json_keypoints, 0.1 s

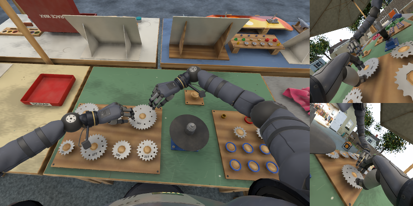R 479 -40 83, -21 53 -82, -35 75 57, 22, tips 15 28 124, 24 65 125, 6 66 126, -10 40 66, -21 39 59. L 436 90 58, 21 -53 -82, -26 78 -57, 21, tips 15 -29 124, 23 -65 126, 6 -65 125, -10 -40 66, -21 -39 60. Base. Head -5 55. Camera 123 -5 620, 57 -5 -82, -8 -100 0
{"right": {"points": [503.7, -103.7, 181.3, 486.3, -55.9, 70.6, 471.7, -24.4, 94.5], "thumb": [15.3, 28.2, 124.5], "index": [23.6, 65.0, 125.2], "middle": [5.8, 65.7, 125.6], "ring": [-9.7, 40.3, 65.9], "little": [-20.9, 38.9, 59.3]}, "left": {"points": [410.0, 152.8, 156.9, 430.2, 105.8, 46.4, 441.0, 73.6, 69.7], "thumb": [15.1, -29.0, 124.1], "index": [23.4, -65.0, 125.6], "middle": [6.3, -65.4, 125.4], "ring": [-9.7, -40.1, 65.9], "little": [-21.4, -39.0, 59.7]}, "base": [0.0, 0.0, 0.000], "head": [-0.079, 0.960]}

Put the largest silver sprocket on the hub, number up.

{"right": {"points": [509.1, -96.9, 164.6, 492.2, -49.6, 53.6, 477.1, -17.8, 77.6], "thumb": [15.2, 28.2, 124.5], "index": [23.5, 65.3, 125.1], "middle": [5.9, 65.7, 125.6], "ring": [-9.8, 40.3, 65.3], "little": [-20.8, 39.3, 59.1]}, "left": {"points": [409.9, 152.8, 157.1, 430.2, 106.2, 46.4, 441.1, 73.7, 69.9], "thumb": [15.2, -28.8, 124.2], "index": [23.5, -65.2, 125.6], "middle": [6.3, -65.6, 125.5], "ring": [-9.7, -40.2, 65.5], "little": [-21.1, -39.1, 59.4]}, "base": [0.2, 0.0, 0.000]}
